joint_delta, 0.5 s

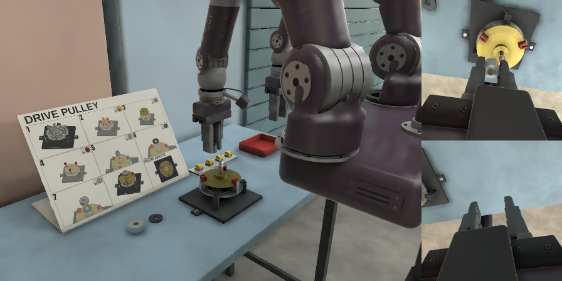R joints 2 14 28 114 -1 24 -2, 374 -204 1037, 0 0 -100, 1 -100 0, 40. L joints -19 23 29 102 1 25 18, 397 71 1008, -1 -1 -100, 0 -100 1, 23. Torso joints 823. Base. Camera -162 676 1344, 64 -68 -36, -73 -68 0

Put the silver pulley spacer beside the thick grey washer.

R500500500501500500500500 L653612516415493457354477 B500500500
